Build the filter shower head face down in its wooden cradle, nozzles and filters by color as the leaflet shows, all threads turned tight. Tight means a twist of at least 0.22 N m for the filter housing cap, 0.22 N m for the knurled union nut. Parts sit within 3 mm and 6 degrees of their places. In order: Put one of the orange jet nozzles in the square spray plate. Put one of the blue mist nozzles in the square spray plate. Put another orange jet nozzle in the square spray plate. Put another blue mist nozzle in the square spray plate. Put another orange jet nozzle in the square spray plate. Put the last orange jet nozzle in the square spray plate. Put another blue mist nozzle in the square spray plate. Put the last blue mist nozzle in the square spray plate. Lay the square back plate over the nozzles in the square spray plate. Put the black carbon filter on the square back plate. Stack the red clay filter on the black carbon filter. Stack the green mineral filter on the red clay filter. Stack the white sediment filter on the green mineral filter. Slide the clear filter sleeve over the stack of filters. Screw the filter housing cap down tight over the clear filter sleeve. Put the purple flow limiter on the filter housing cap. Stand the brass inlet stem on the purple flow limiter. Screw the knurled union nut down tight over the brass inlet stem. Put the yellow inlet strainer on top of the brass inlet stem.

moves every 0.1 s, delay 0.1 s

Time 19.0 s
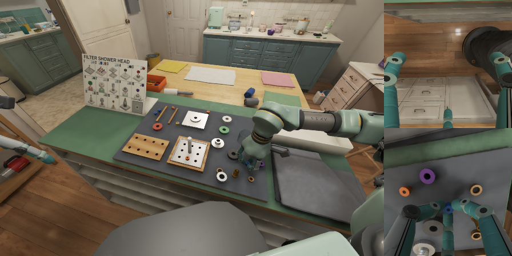C545 R559627328500600500419500441012t500486646i513507646m488507646e625562305 L400575292500600500597500522142t500582647i571459647m429459647e377502226 E487545

R440490505500478500500m511494494
R436494505500477500500
R436497505500477500500
R436498504500477500500
R437499504500477500500e438497532
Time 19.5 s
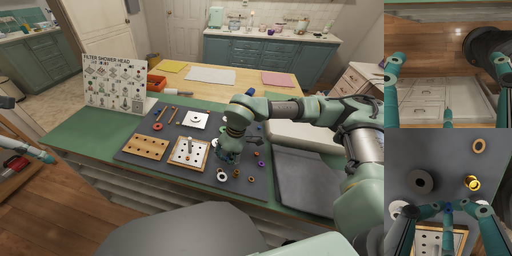C545 R537623330500600500441500419012t500486646i513507646m488507646e606561321 L400575292500600500597500522142t500582647i571459647m429459647e377502226 E487545

R438500504500478501500e438497527
R444501504500480501500
R454502504500483501500
R471501502
hold
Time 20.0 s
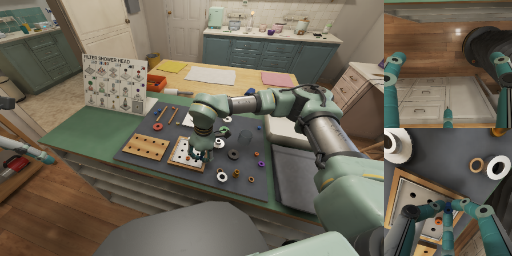C545 R512624332500600500467500405012t500486646i513507646m488507646e583560332 L400575292500600500597500522142t500582647i571459647m429459647e377502226 E487545

hold
R501499499
hold
hold
hold
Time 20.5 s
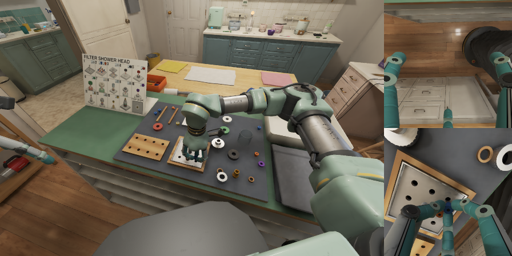C545 R508624332500600500472500404012t500486646i513507646m488507646e579560333 L400575292500600500598500522142t500582647i571459647m429459647e377502226 E487545

R501505500
R501511500
R502514500
R501512499
R501508499
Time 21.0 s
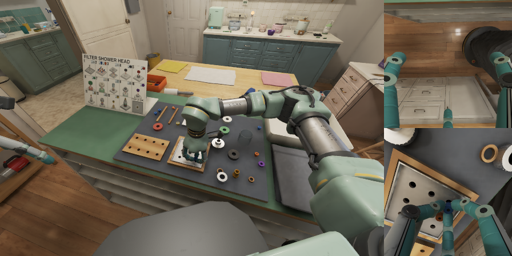C545 R509627333500600500472500404012t500486646i513507646m488507646e579562333 L400575292500600500597500522142t500582647i571459647m429459647e377502226 E487545

hold
R501501499
hold
hold
hold
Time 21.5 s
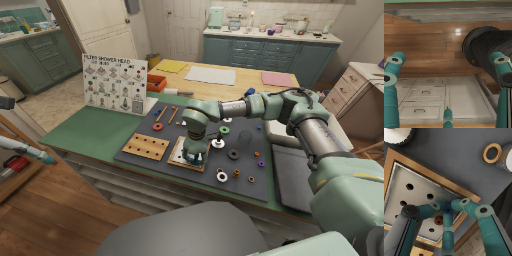C545 R509629332500600500471500404012t500486646i513507646m488507646e579563333 L400575292500600500597500522142t500582647i571459647m429459647e377502226 E487545

hold
R502499499
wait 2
R502498500t500504498i494498497m505497497
Rt500499500i499500500m501500500
R501496500t500498500i501501500m499501500
R501495499t500497500i503501500m498501500
R501490499t500497500i503502500m497502500
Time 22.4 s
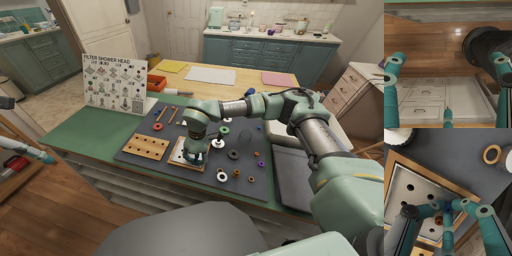C545 R509629333500600500472500404015t500485646i514508646m487507647e579563333 L400575292500600500597500522142t500582647i571459647m429459647e377502226 E487545

R503486499t500495500i505502500m495503500
R515487501i503502500
R530491502500502500500t500497500
R547495505500504500500
R558496506500505500500
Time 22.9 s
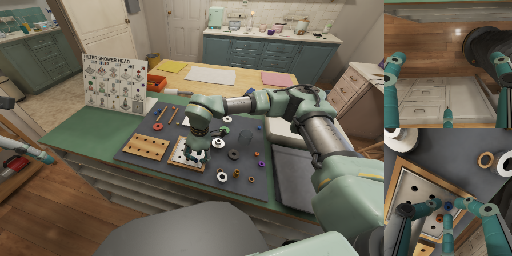C545 R512625333500600500471500404025t500479646i518510646m482510647e583561332 L400575292500600500597500522142t500582647i571459647m429459647e377502226 E487545

R564497507500506500500
R565497507500506500500
R565498507500506500500
R565497507500506500500
R565497507500506499500
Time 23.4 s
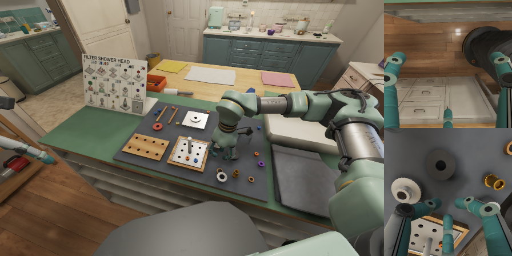C545 R536624336499600500464500407026t500479646i518511646m482511647e605559322 L400575292500600500597500522142t500582647i571459647m429459647e377502226 E487545

R565497507500506499500
R564498507500505499500
R563498507500505500500
R556500506500505500500
R546501505
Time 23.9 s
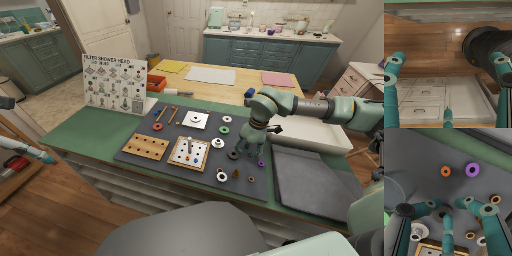C545 R563624340500600500456500410026t500479646i518511646m482511647e624557306 L400575292500600500597500522142t500582647i571459647m429459647e377502226 E487545

R529501503501503499500
hold
R504499500
R501499499500500500500
hold
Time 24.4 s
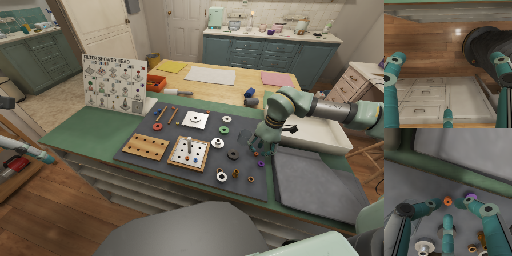C545 R575624342500600500453500412026t500479646i518511646m482511647e630557299 L400575292500600500597500522142t500582647i571459647m429459647e377502226 E487545

hold
hold
hold
hold
R498499499
hold
